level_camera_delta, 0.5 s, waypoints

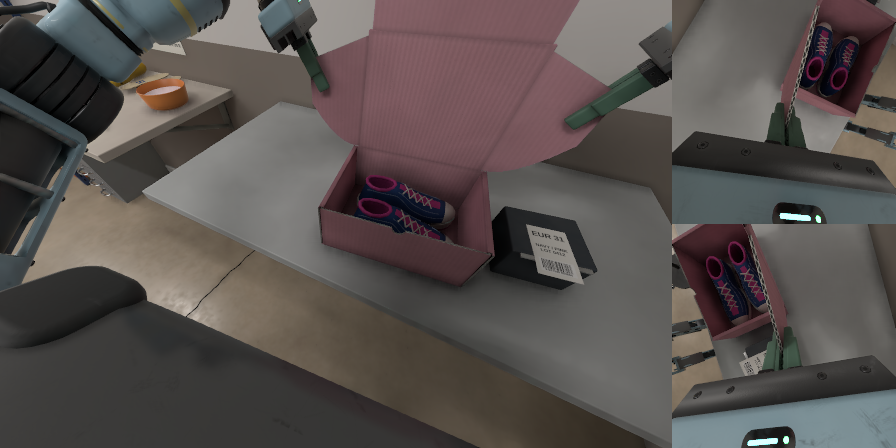R 350 152 324, -39 89 24, 53 0 85, 2. L -25 153 460, 47 88 -6, -14 0 -99, 2. Base. Camera 387, 0 77 63, 100 0 0

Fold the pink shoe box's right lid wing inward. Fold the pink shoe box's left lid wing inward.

R480500480500542500498 L502500472499457500498 B500500500
